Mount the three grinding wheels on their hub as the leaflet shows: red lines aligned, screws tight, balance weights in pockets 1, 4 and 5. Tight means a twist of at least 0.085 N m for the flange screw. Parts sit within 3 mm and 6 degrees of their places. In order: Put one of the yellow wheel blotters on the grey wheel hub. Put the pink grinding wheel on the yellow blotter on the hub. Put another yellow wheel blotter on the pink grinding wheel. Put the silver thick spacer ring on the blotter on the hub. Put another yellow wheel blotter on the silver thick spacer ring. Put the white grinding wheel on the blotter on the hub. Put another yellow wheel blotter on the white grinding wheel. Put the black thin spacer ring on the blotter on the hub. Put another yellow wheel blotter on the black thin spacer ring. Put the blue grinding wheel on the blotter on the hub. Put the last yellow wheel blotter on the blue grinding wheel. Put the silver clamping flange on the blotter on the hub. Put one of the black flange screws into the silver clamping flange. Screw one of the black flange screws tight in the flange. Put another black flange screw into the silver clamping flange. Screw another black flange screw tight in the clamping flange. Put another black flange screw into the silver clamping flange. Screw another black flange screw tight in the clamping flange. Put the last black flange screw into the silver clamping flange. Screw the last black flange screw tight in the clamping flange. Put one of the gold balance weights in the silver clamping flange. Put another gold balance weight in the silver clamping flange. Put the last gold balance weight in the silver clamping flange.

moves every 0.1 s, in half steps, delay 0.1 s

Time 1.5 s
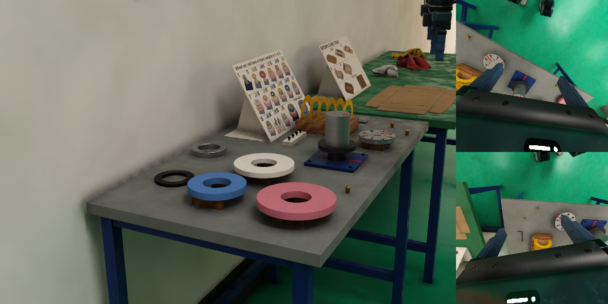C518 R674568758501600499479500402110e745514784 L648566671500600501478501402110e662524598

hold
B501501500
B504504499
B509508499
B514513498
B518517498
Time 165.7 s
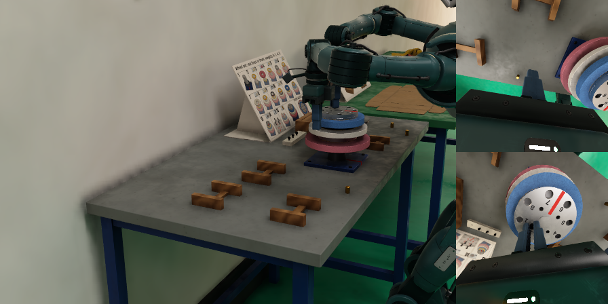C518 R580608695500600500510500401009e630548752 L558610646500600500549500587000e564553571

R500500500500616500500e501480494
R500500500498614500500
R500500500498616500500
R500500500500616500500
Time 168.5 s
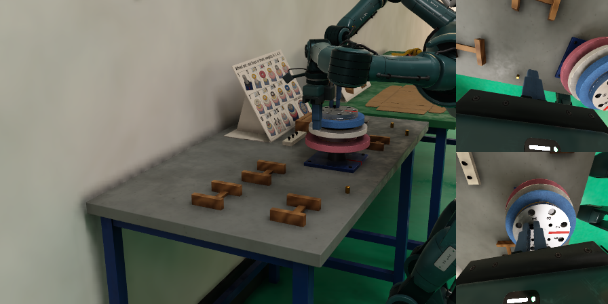C518 R580608695500600500596500471009e634518736 L558610646500600500549500587000e564553571

R500500500500420500500
R502500502500398500500
R502500502502388500500
R500500500502386500500
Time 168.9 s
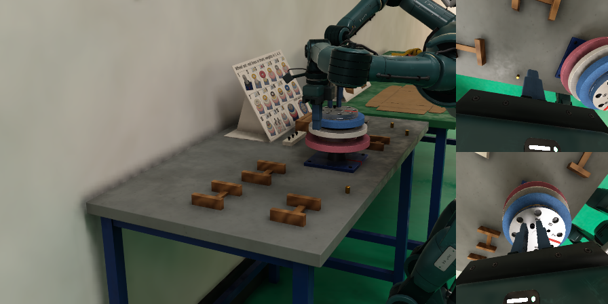C518 R580608695500600500597500523018e633523740 L558610646500600500549500587000e564553571

R500502500502386500500
R500502500500386500500
R500500500500386500500
R500500500500386500500e496522514
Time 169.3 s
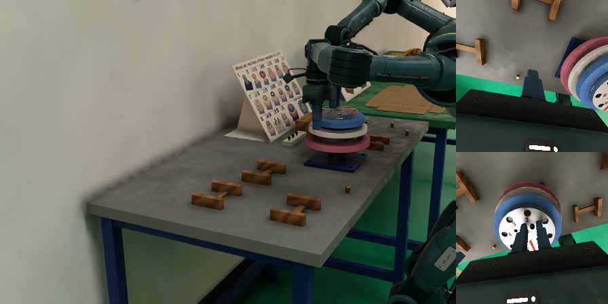C518 R580608695500600500549500587018e632529745 L558610646500600500549500587000e564553571

R500500500502386500500
R500500500502386500500
R500502500502386500500
R500500500500386500500
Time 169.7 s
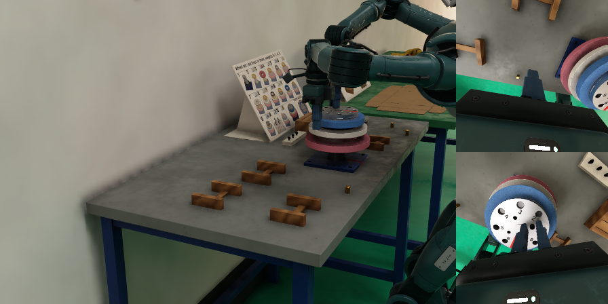C518 R580608695500600500470500595018e631534748 L558610646500600500549500587000e564553571

R500500500500386500500
R500500500500386498500e497516506
R500500500502386500500
R500500500502388500500
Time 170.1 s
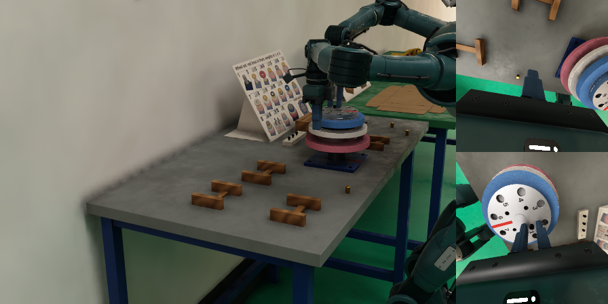C518 R580608695500600500409500542018e631539750 L558610646500600500549500587000e564553571

R502502500502386500500
R500502500500386498500
R500500500500386498500
R500500500500386500500e499512504
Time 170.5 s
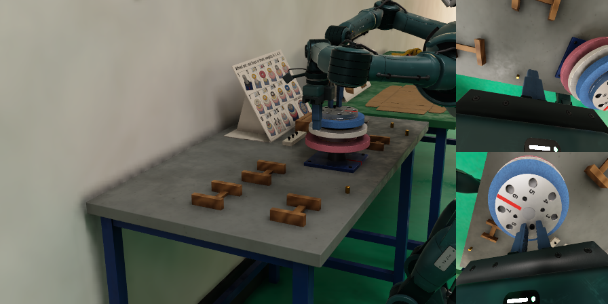C518 R580608695500600500407500462018e630543751 L558610646500600500549500587000e564553571

R500500500502386500500
R500500500502386500500
R500500500500386500500
R500500500500390500500
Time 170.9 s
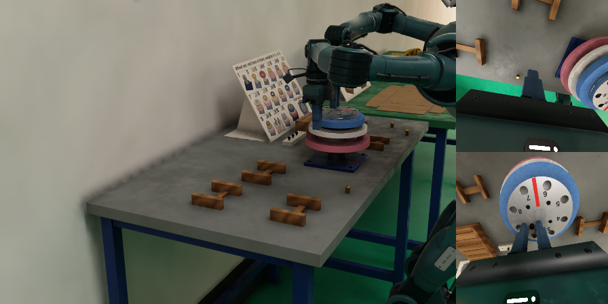C518 R580608695500600500465500406018e630546752 L558610646500600500549500587000e564553571

R500500500502408500500
R500500500502434500500
R500500500500464500500
hold
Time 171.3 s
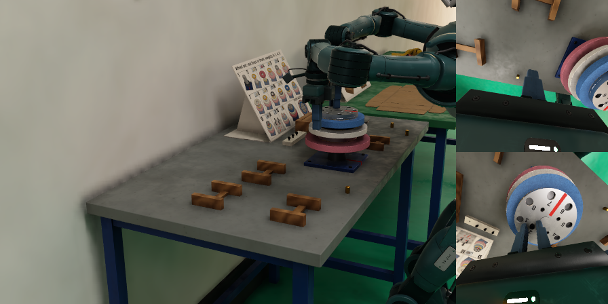C518 R580608695500600500530500404018e629549753 L558610646500600500549500587000e564553571

hold
hold
hold
R500500500500500500482
hold
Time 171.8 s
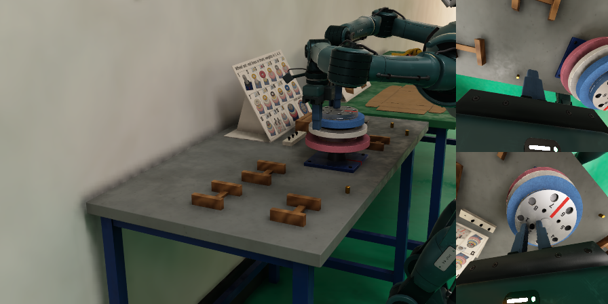C518 R580608695500600500535500406018e630549753 L558610646500600500549500587000e564553571

hold
hold
R500500500500504500500
R500500500500522500500e500492498
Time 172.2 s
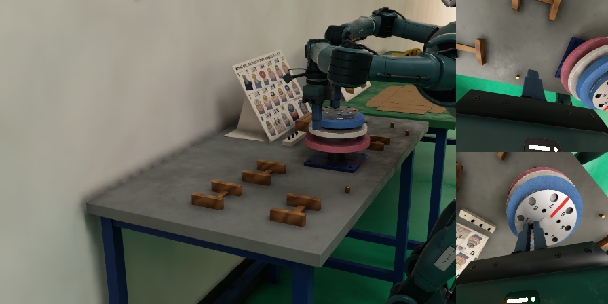C518 R580608695500600500535500406009e630549753 L558610646500600500549500587000e564553571

R500500500500548500500
R500500500500578500500
R500500500500600500500
R500500500498610500500e503482496
